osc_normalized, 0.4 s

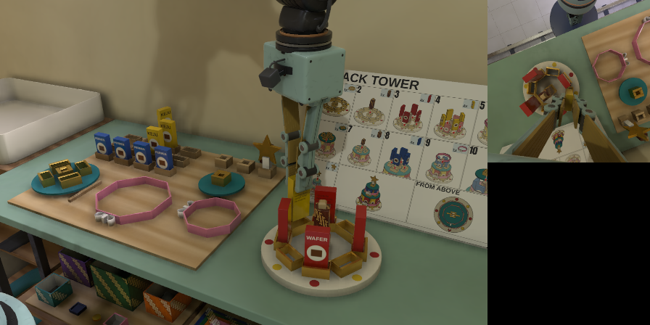R 556 -290 140, 0 1 -100, 50 87 1, 17. Camera -140 -580 551, 77 45 -45, 49 -87 -4

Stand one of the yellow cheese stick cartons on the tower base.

[0.001, 0.005, -0.008, 0.007, -0.001, -0.004, 0.85]
